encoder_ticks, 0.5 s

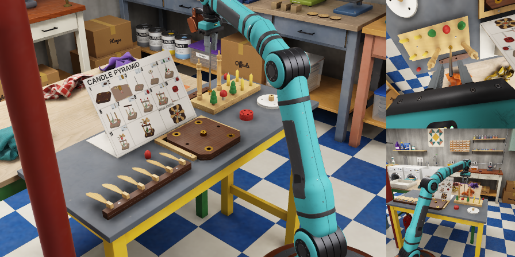R joints 22 20 61 2 98 -22, 796 -292 241, 2 2 -100, 0 100 2, 33. Base. Camera -463 1129 904, 61 -63 -48, -73 -68 -3
2299,2280,2741,2066,3161,1797,33,0,0,2048

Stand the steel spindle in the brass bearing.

2299,2277,2755,2066,3149,1797,33,0,0,2048
